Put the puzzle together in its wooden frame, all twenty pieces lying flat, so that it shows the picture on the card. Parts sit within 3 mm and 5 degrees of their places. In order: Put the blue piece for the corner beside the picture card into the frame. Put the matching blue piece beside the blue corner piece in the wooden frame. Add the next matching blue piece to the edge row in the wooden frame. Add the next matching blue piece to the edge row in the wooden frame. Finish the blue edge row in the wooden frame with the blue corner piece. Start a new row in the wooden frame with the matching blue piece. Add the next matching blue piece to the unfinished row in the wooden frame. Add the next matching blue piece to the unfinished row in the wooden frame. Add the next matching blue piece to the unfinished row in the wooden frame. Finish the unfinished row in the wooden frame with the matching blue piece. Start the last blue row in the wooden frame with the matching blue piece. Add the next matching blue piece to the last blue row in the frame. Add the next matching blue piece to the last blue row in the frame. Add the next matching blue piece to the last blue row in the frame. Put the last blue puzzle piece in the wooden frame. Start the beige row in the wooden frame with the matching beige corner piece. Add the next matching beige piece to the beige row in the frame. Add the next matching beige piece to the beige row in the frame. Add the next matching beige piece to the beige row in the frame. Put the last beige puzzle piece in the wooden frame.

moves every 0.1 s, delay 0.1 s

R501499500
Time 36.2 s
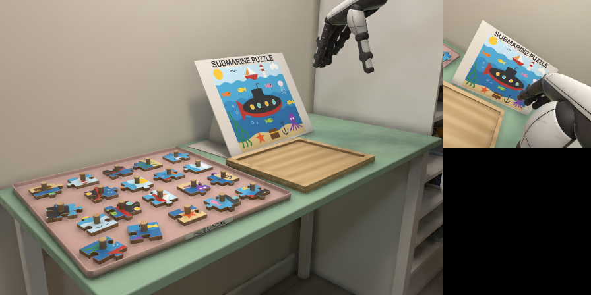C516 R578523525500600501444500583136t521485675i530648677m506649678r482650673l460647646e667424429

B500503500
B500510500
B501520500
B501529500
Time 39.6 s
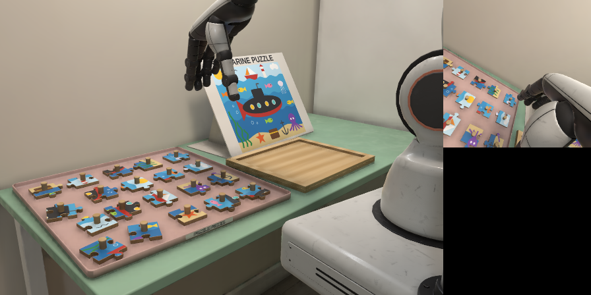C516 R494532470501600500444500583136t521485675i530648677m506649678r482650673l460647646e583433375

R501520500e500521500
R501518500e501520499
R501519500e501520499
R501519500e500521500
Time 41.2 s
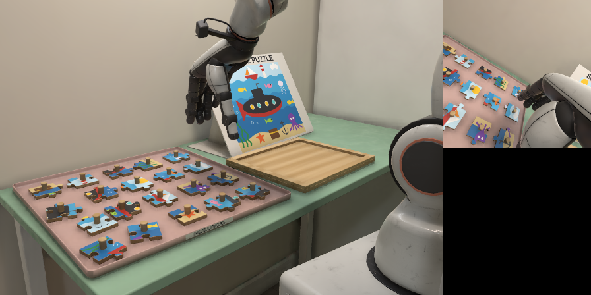C516 R494549470500600501444500583127t521485675i526648677m505618673r482626674l461637650e583451374

Rm503444435r504430429l510415458
Rm503477453r502471435l506448433
Ri499500500r501497469l502486453
Rm500499494l500502480
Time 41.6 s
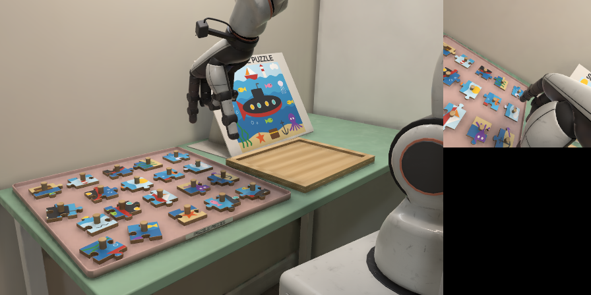C516 R494549470500600501444500583100t521484675i522648676m509562608r485557599l470553596e583451374

Rr500500497l501501494
R500500500t500504501i500489502l501501496
R496500500t500509501i500484502
R490501500t500512501i500484501l500500499
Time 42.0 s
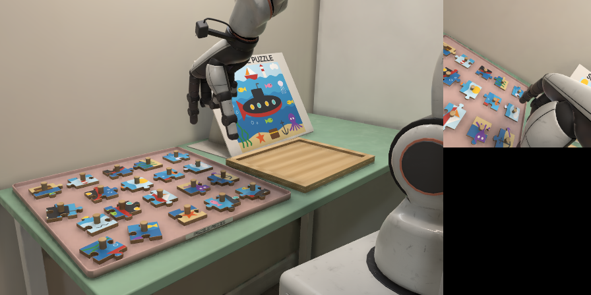C516 R494549470500600501444500583093t522487676i522640678m508562605r486557594l470555586e583451374

R481505501500501500500t500513500i500488500
R473509501t500512500i500488500
R466517501500501500500t500512500i500488500
R461523501t500513500i500488498
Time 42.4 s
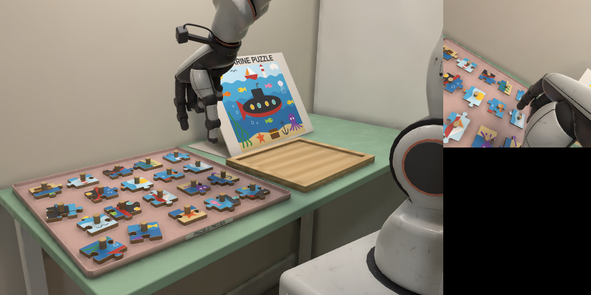C516 R484553471501600500445500583066t522504677i522622678m508562605r486557594l469555585e579450380

R457527501500501501500t500512500i500488490
R457526501t500510499i501488482
R456522501501501501500t500509494i502489482
R458516501501502501500t500510486i502490490
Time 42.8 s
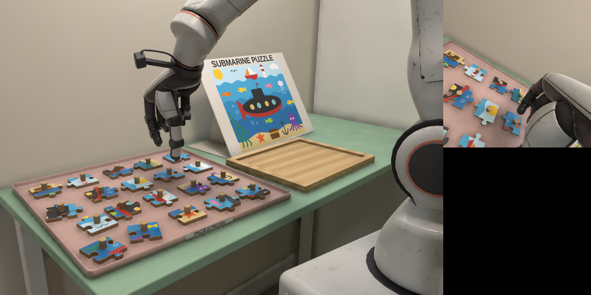C516 R463565471502600500446501584039t522521675i523602660m508562605r486557594l469555585e559453394

R465510500t500508485i501490497
R474507500500501502500i501494500
R486505501t501507491i500495500
R495504501t502511495i500496500
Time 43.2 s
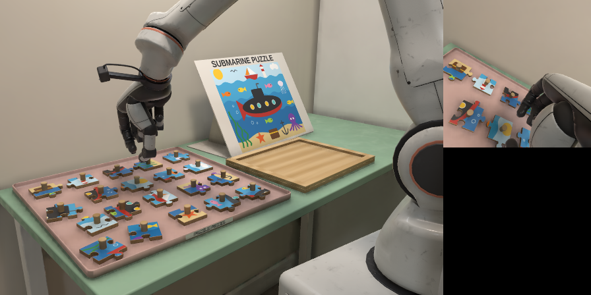C516 R451569471501600499448501585026t522530660i524593657m508562605r486557594l469555585e550455398

R499502500t502510497
Rt501507499
hold
hold
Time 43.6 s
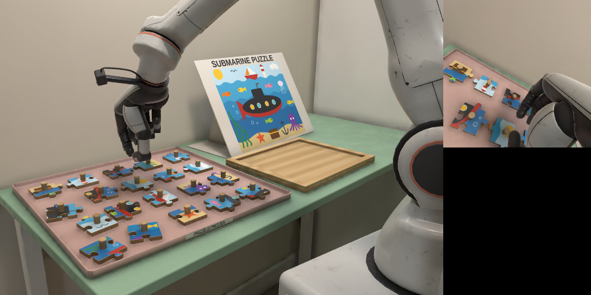C516 R450570472500600499448501585013t524541655i524590657m509561605r486557594l469555585e549456399

Rt500502500
hold
R502498500t500498500i500498499
Rt501500499i501496498m500500499r500500499l501500498
R502498500t500499500i500499500m500500501r501500500l501500500
Rt500503499i500498499m500501500r500500499l501500499
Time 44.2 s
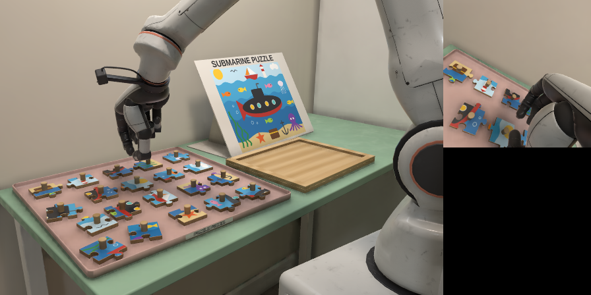C516 R450570472500600500448500585012t524542655i525589656m509561604r486557593l469555585e549456399

Rt500502500i500501500m500501501r500500501l500500501
hold
R501501500m500500501
R502504502
R502509503
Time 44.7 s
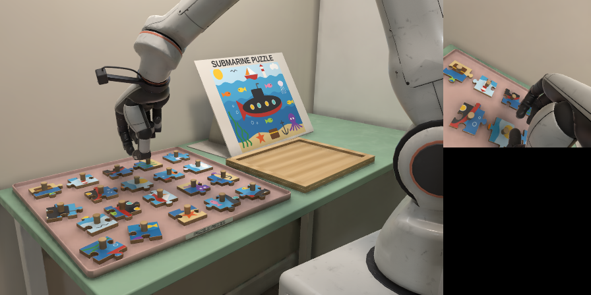C516 R450570472500600500448500585010t524545654i525590656m509562605r486557594l469555585e549456399

R502514503
R502518504
R502518505
R502514504
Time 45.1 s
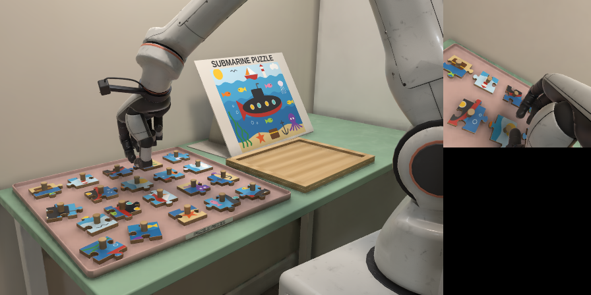C516 R451576473500600499448501585010t524545654i525590656m509562605r486557594l469555585e547457401

R501508501
R501503500
hold
hold
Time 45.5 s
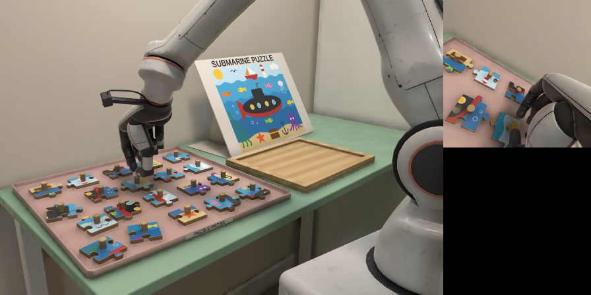C516 R451581474500600499448501585010t524545654i525590656m509562605r486557594l469555585e544458402

hold
R501500499
R501502499
R500504499
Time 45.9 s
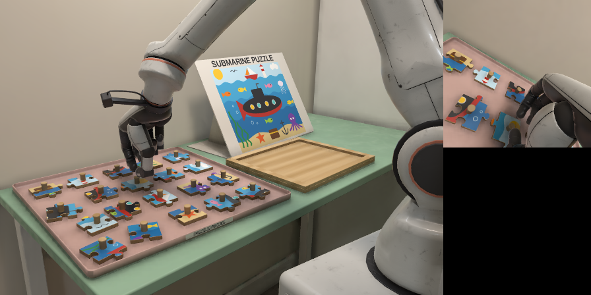C516 R451581474500600499448501585010t524545654i525590656m509562605r486557594l469555585e544458402

R500504500
R501504500
R502503500
R501504499
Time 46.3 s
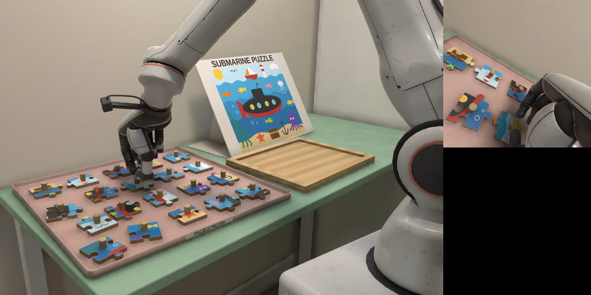C516 R451583474500600499448501585010t524545654i525590656m509562605r486557594l469555585e543459403

R501504500
R501503500
R501502500
R501502499
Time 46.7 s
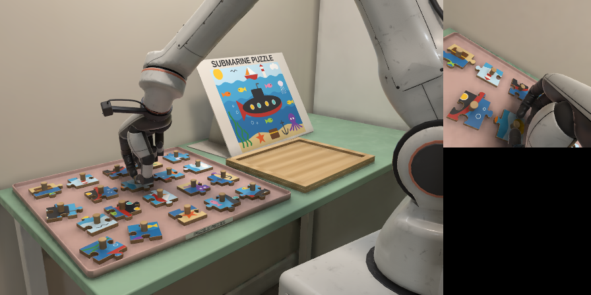C516 R451585474500600499448501585010t524545654i525590656m509562605r486557594l469555585e542459404

hold
R501501500
R501502500
R502502500
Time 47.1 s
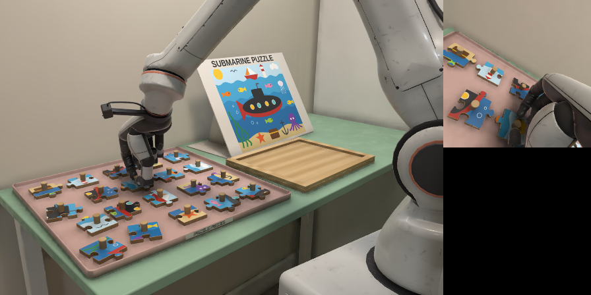C516 R450586474500600499448501585010t524545654i525590656m509562605r486557594l469555585e542460404

R502502500
R502503500
R501499500i499500501
R501498499i499500502
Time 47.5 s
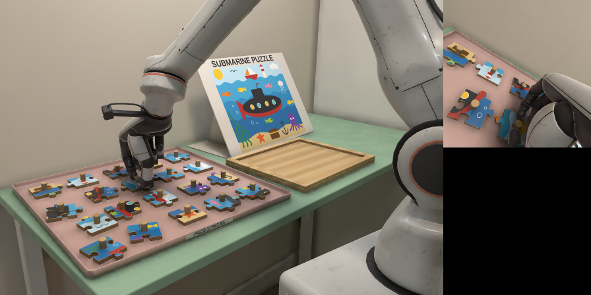C516 R451587474500600500448500585009t524545654i525589656m509562605r486557594l469555585e542460404

hold
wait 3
R502499499
R502499499501500500500t500502500i500497500
Rt500504500i501494500
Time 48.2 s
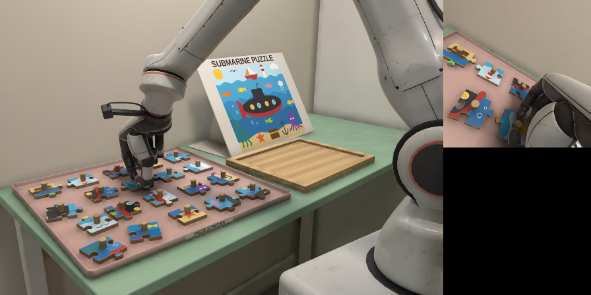C516 R451586474500600500448500585009t524545654i525589657m509562605r486557594l469555585e542460404

hold
Rt500499500i501495500
Ri500495500
Ri500495500
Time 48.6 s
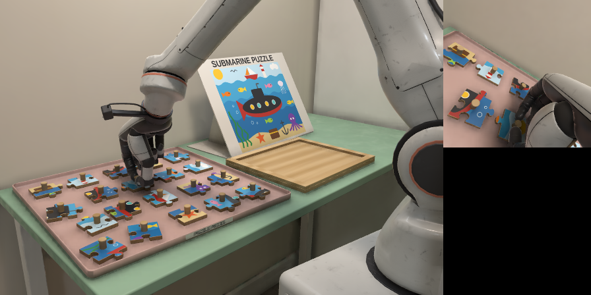C516 R451586474500600500448500585004t524547654i526583657m509562605r486557594l469555585e542460404

Ri500495500
Ri501495500
R501498500i501495500
R502494500t500504499i500499498r500500499l501500499
